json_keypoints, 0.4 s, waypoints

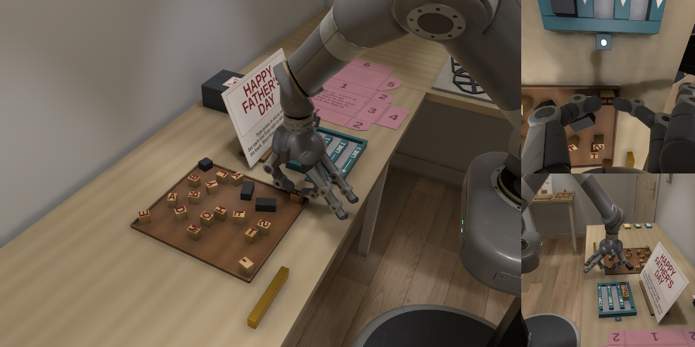R 489 -28 30, -6 2 -100, -98 17 6, 17, tips 0 -22 158, 30 119 162, 0 18 160, -30 119 162. Camera 294 713 697, 28 -73 -63, -93 -36 0
{"arm": {"points": [495.5, -29.9, 149.7, 506.5, -31.0, 28.8, 470.6, -24.7, 31.0], "thumb": [0.0, -22.2, 157.6], "index": [30.3, 118.7, 162.3], "middle": [0.0, 17.7, 160.0], "ring": [-30.3, 119.2, 161.7]}}

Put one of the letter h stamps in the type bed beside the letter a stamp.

{"arm": {"points": [495.6, -29.8, 157.7, 499.4, -29.6, 37.2, 477.9, -25.9, 38.5], "thumb": [0.0, -19.0, 156.2], "index": [30.3, 111.0, 167.5], "middle": [0.0, 13.8, 158.2], "ring": [-30.3, 107.8, 169.9]}}
